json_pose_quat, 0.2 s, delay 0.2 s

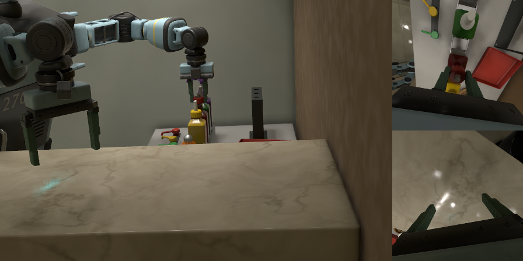R 551 -420 359, 0 1 -100, -50 -86 0, 110. L 373 544 208, 0 0 -100, 95 31 0, 35. Base. Camera 1243 -1279 705, -42 86 -29, 91 42 -7
{"right": {"position": [0.551, -0.420, 0.359], "rotation": [0.003, -0.965, 0.261, 0.002], "gripper": 0.110}, "left": {"position": [0.373, 0.544, 0.208], "rotation": [0.001, -0.589, -0.808, 0.002], "gripper": 0.035}, "base": [0.000, 0.000, 0.000]}

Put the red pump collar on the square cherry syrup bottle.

{"left": {"position": [0.373, 0.544, 0.202], "gripper": 0.031}}
